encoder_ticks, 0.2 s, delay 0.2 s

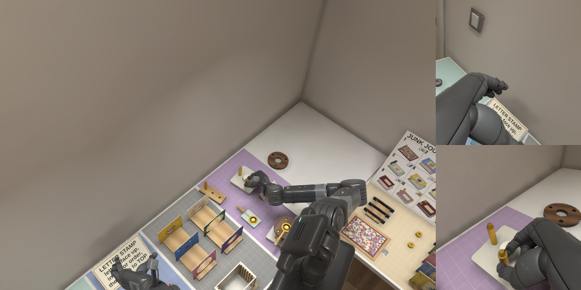R joints -26 56 -6 114 -12 -59 142, 372 -473 859, 66 10 -75, 17 -98 3, 3, tips 17 33 124, 17 58 126, 7 45 63, -10 43 56, -22 42 51. L joints 41 35 -17 134 35 -96 103, 469 159 1199, 46 -69 -55, -79 -60 9, 96, tips 15 12 123, 21 -106 124, 4 -106 125, -13 -107 122, -28 -104 102. Torso joints 378. Base. Camera 40 435 2336, 30 -55 -78, -87 -49 1
1748,2683,1985,3348,1916,1371,3664,3,17,33,124,17,58,126,7,45,63,-10,43,56,-22,42,51,2515,2442,1857,3573,2443,960,3221,96,15,12,123,21,-106,124,4,-106,125,-13,-107,122,-28,-104,102,378,0,0,2048

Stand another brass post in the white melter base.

1749,2682,1985,3348,1916,1371,3664,3,17,32,124,17,59,126,7,45,63,-10,43,55,-21,41,51,2515,2442,1857,3573,2443,960,3221,96,15,12,123,21,-106,124,4,-106,125,-13,-107,122,-28,-104,102,378,0,0,2048
